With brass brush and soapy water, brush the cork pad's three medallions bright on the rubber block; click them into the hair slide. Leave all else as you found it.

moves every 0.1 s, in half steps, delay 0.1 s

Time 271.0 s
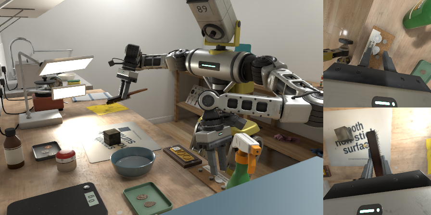C517 R455574537476596483441499581024e467543616 L544603418516596475421497439033e606552415

L506522495496514490500
L501516499
L500512500
L500508500
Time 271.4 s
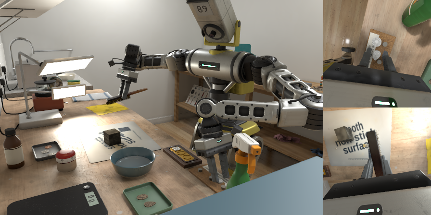C517 R455574537476596483441499581024e467543616 L545607417519594472416501446033e605553416

hold
hold
L500500500500500500467
hold
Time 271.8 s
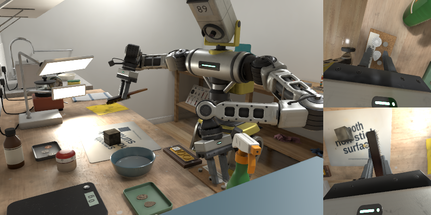C517 R455574537476596483441499581024e467543616 L545608417519594472416500446033e605553416

hold
hold
hold
hold
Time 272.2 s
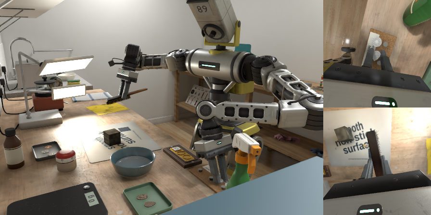C517 R455574537476596483441499581024e467543616 L545608417519594472416501446021e605553416

L497478503500504500500
L488458508500508500500
L472456520499520501500e476484495
L459464532500530500500e462486494
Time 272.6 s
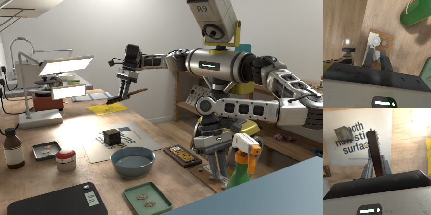C517 R455574537476596483441499581024e467543616 L543602419517594471414500450021e602551415

L450468537500536500500e452480495
L449470539500536500500e449470495
Re500494503 L447470540500536500500e448460496
L447470540500536500500e448458499
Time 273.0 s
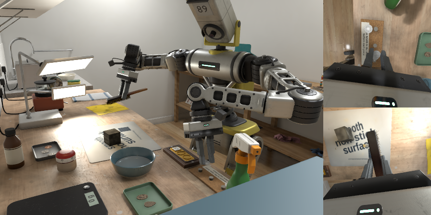C517 R455575537476596483441499581024e467542616 L533596427509594467403500474021e591545414

L446470542501536501500e449466503
L447472543501536501500e452478506
L446478544500536500500e444474510
L443482544500536500500e446472512
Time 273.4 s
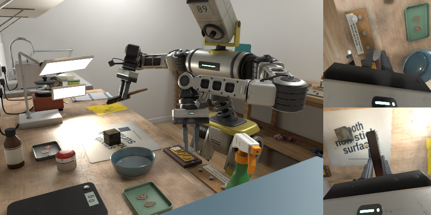C517 R455574537476596483441499581024e467542616 L521589436499594466400500501021e580538415

L443490544500536500500e450482513
L443496544501536501500
L443500544500536500500
L441500546500536500500
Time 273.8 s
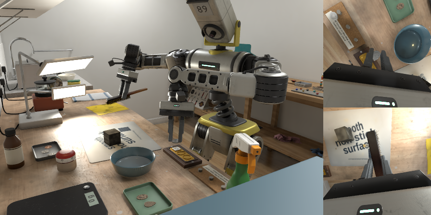C517 R455574537476596483441499581024e467542616 L509588446491594467404500528021e569536419

L440500544501536501500
L440500544501536501500
L441500546500536500500
L441500546500536500500
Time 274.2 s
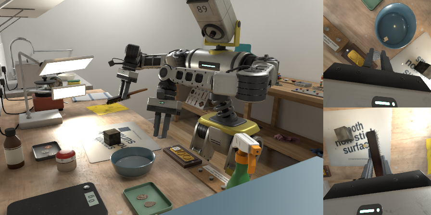C517 R455574537476596483441499581024e467542616 L496588456482594471415500553021e558536424

L441500546501536501500
L440500544501536501500
L440500544499536501500
L441500546499536501500
